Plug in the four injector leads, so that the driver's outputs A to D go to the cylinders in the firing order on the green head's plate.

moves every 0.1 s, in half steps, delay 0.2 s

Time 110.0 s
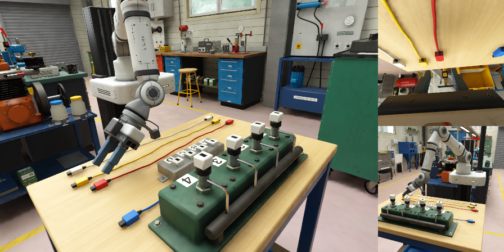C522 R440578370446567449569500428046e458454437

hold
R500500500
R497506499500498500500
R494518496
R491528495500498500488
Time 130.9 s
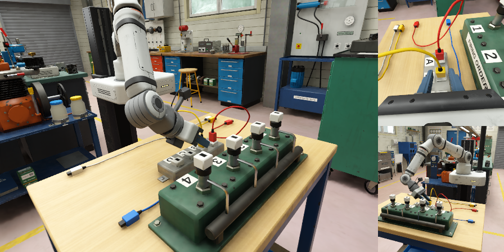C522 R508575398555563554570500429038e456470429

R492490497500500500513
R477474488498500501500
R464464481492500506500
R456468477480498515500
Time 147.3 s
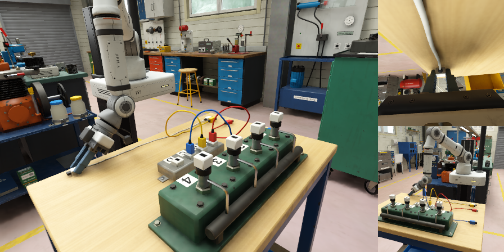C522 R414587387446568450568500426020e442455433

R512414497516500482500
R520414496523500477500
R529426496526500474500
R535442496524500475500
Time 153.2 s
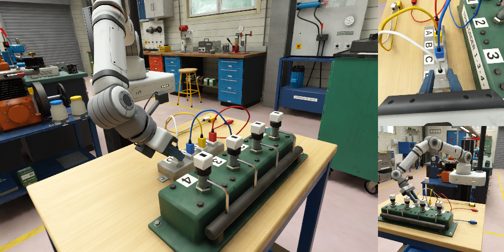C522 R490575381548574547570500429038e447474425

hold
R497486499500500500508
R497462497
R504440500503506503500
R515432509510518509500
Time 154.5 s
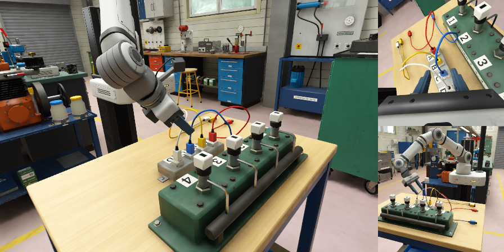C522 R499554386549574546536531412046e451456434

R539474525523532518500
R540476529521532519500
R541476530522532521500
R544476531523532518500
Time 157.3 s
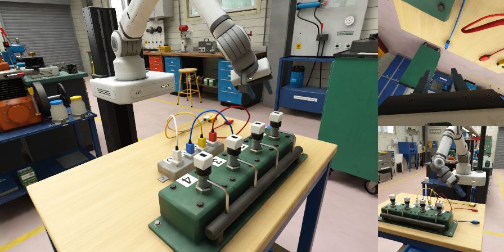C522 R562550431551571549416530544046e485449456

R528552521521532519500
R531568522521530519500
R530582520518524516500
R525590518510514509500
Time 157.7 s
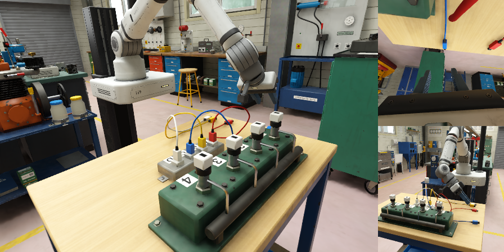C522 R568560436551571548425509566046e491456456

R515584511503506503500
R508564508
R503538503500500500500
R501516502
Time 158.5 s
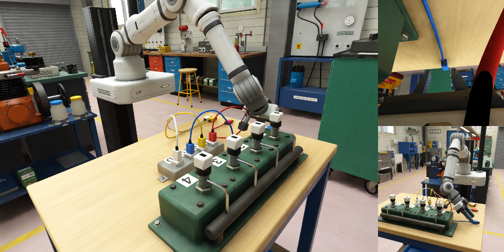C522 R573581439551571549431500572046e497470454

R505514526509492492500
R506522524509492492500
R502528514507494495500
R500526506
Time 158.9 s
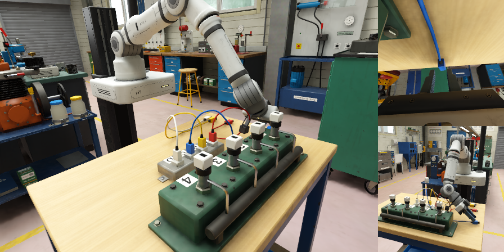C522 R574584444552565555428500569026e499474453

R501516502
hold
hold
R498500501500500500474
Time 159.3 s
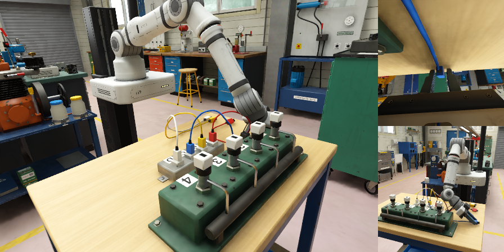C522 R574587444552564556427500568026e499478452

hold
hold
hold
hold
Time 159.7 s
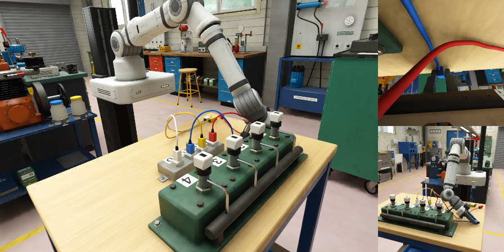C522 R574587445552564556427500568014e499478452

hold
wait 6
R496478495493496499500
R491458489487492499500
R485446480478486500500
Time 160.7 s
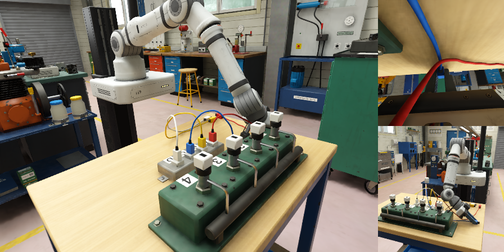C522 R574587444552564556427500568014e499476453

R478450474474482500500
R475454467470480500500
R473454462468478501500
R469456457466478501500
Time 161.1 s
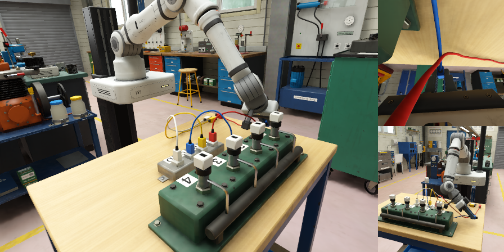C522 R570577440547573550420511559014e496465455

R466456451465478500500
R462456447465478500500
R460456441468478501500
R458456437468478501500
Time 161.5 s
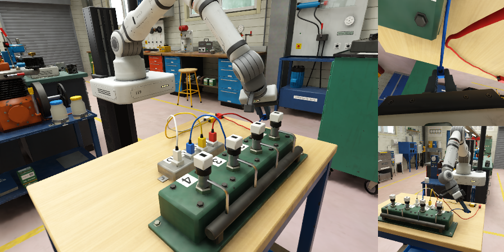C522 R564568431540583538412523541014e491454457

R457458434466478501500
R453458431466478501500
R451458430466478501500
R449460426465478500500
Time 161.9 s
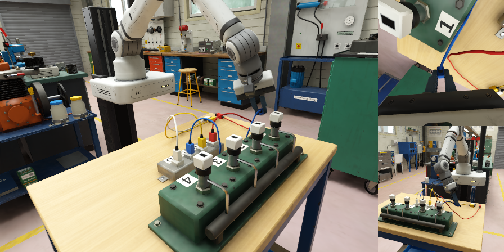C522 R555559417535591523407531520014e484447458

R449462426467478499500
R450462423468478501500
R449462422466478501500
R449464422465478500500
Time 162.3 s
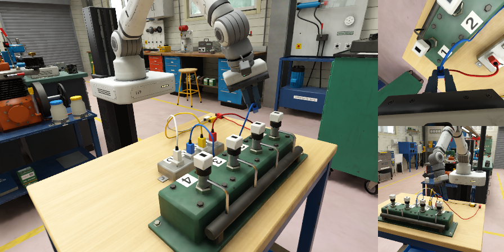C522 R545551402533594507406534498014e477441458

R448466422465478500500
R448470422466478501500
R449472422468478501500
R452472423467478499500
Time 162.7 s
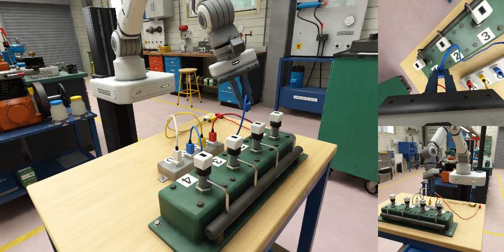C522 R534544385534594489408530474014e470437457

R453474424465478500500
R454478428465480500500
R455480430466480501500
R456482432466478501500
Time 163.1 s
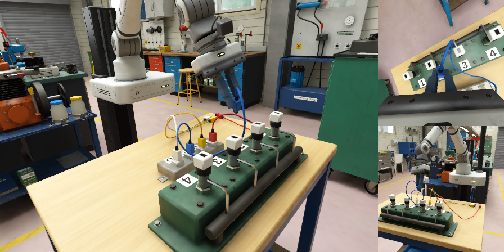C522 R525538369537589473414522454014e464436454

R459486435467478499500
R459490433467478499500
R454496428468480501500
R451510425477486501500
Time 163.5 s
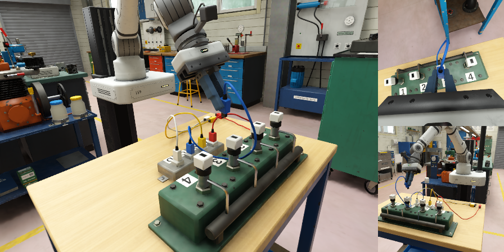C522 R516535355543580459422509438014e458437450

R451524432489492500500
R466534451496496500500
R483534475
R495522493
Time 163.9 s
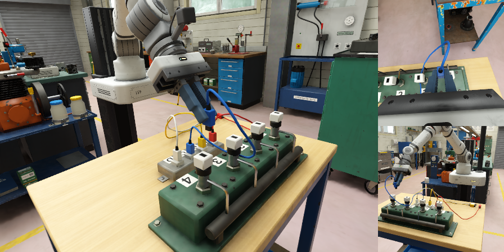C522 R506538341547575453428500430014e454444443

hold
hold
hold
R502508499
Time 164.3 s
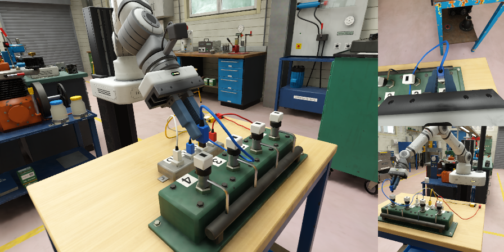C522 R505542339547574452429500430014e454446441

R503516497
R501520497
R499518498
R500518500
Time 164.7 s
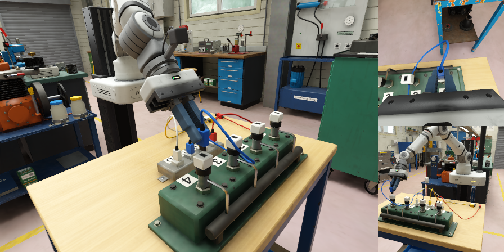C522 R505545338547574452429500430014e454448440

R500520500
R500514500
hold
hold
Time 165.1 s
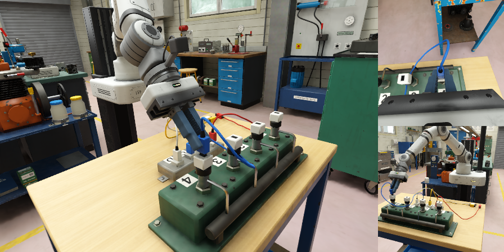C522 R505548338547574452429500430014e454449439

R500514500
R500520500
R500524500
R500528500
hold
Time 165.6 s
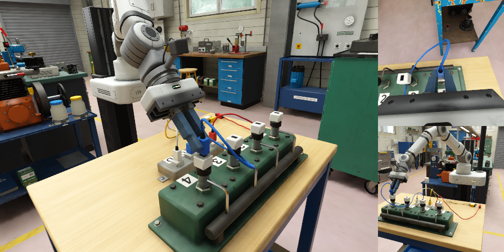C522 R505548338547573451429500430014e454450439

hold
hold
R500508500
R500500500
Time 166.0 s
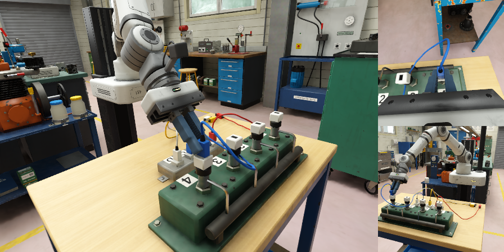C522 R505549338548573451429500430014e455451438

R501498502
hold
hold
R499498503500500500524
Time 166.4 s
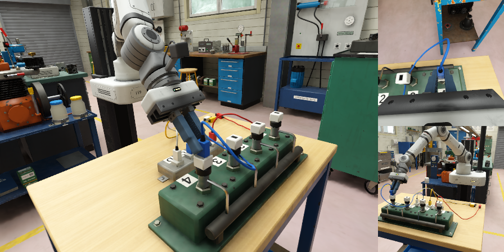C522 R505549338547574452429500430014e455450439

hold
hold
hold
R500498500
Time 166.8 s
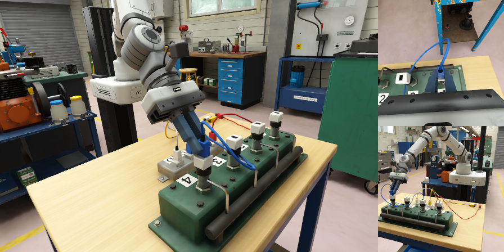C522 R505549338547574452428500430019e455450439

hold
hold
hold
R499488503
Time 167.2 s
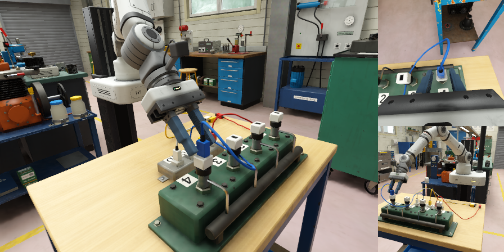C522 R505549339547574452429500430038e455450439

R496464506
R494436516500500500503
R490414528503502501500
R492408543507504501500
R494414559515510500500
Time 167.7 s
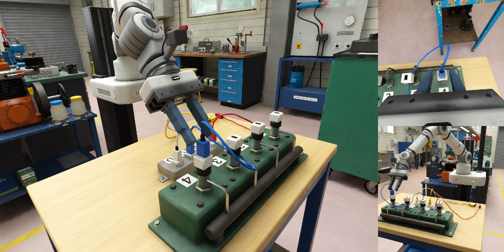C522 R504540341547574452428500430038e453442444

R495432571522518500500
R495450576528522499500
R499466579530524500500
R502480582533524501500
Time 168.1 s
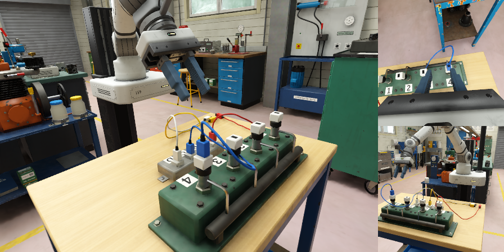C522 R503524353543579457422507437041e451429456

R504490587533524501500
R505498594532522499500
R505506598532524499500
R508512601532524499500
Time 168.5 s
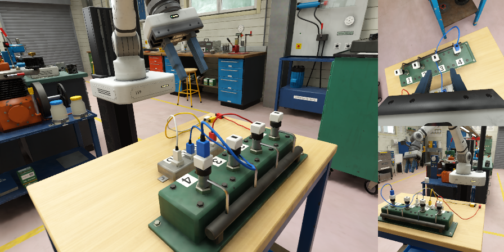C522 R504519370536588469413519455041e451422466

R510520605533524501500
R510526606532522499500
R511532608532522499500
R512536610532524499500
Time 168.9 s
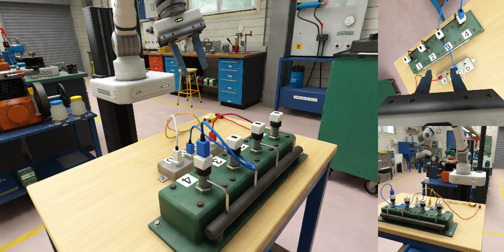C522 R505522391532593483407527476041e452417474

R512542610530524500500
R513544607530522500500
R512546606532522499500
R514550605532522499500
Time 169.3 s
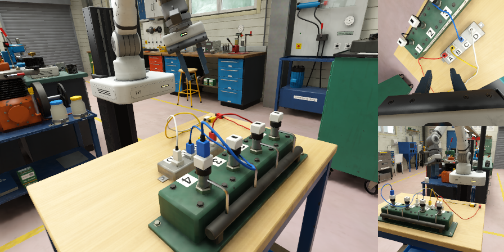C522 R507530414530595499405530498041e453415478

R514554605530522500500
R515556602530522500500
R514558600530522500500
R515560598532524499500
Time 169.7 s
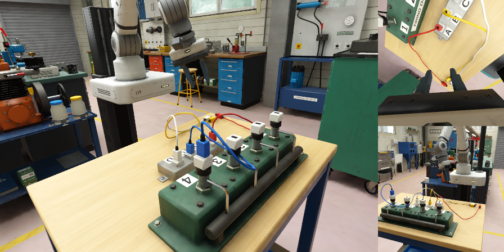C522 R510541436531594515406528520041e457416479

R514560594532524499500
R514560590532524499500
R514560585532522499500
R516560578532522499500
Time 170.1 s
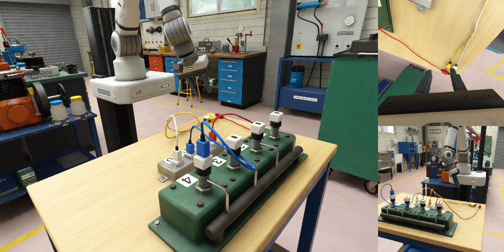C522 R513553456535589530411521541041e464421475

R515558572530524500500
R513558566530524500500
R513560562528522499500
R513566557523518499500
